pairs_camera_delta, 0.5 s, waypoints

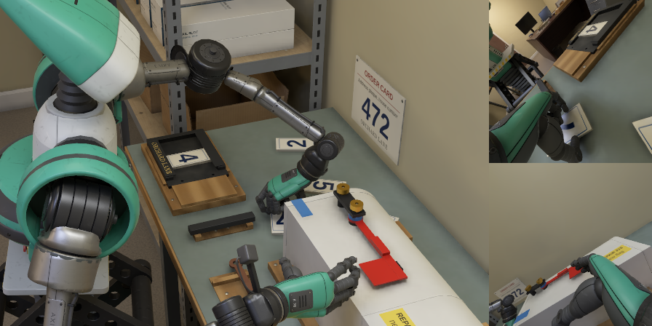R 126 172 1388, 20 -28 94, 98 1 -20, 96, tips 15 -12 123, 21 106 124, 4 106 125, -13 107 122, -28 104 102. L 89 120 1914, 2 84 55, 100 -3 1, 32, tips 15 -14 111, 15 -79 111, 6 -44 69, -10 -41 61, -22 -40 56. Base. Camera 1157, -1 -84 -55

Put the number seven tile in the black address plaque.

R: position x=+0 y=+0 z=+0 | L: position x=-11 y=-38 z=-18 rotation rx=+0.0 ry=-2.3 rz=-4.1 grip=-15 thumb thumb_x=+0 thumb_y=-12 thumb_z=-3 index index_x=+2 index_y=+11 index_z=-3 middle middle_x=+0 middle_y=+0 middle_z=-2 ring ring_x=+0 ring_y=-1 ring_z=-1 little little_x=+0 little_y=-1 little_z=-1 | base forward=+0 left=+0 turn_left=+0.0
